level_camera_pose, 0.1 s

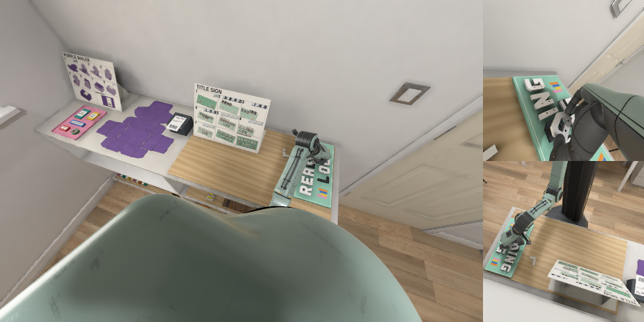R 369 725 446, 0 100 1, 97 0 24, 30, tips 21 22 131, 22 89 132, 8 54 76, -13 52 68. Base. Head 41 58. Camera 792, 0 85 52, 100 0 0
R592681362500600501597500524030t500500500i500500500m500500500r500500500 B500500500 E500500

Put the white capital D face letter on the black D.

R592681362500600500600500491015t500509498i501491498m500500501r500499501
